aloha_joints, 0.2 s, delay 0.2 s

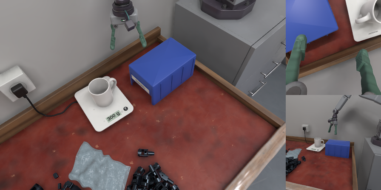R joints 1 66 78 17 33 105, 514 28 198, 8 16 -98, 87 -49 -1, 100. Camera 736 553 716, -24 -49 -83, -85 52 -6
[0.013, 1.144, 1.363, 0.298, 0.575, 1.826, 1.00]

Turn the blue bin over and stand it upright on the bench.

[0.048, 1.170, 1.347, 0.251, 0.773, 1.589, 1.00]
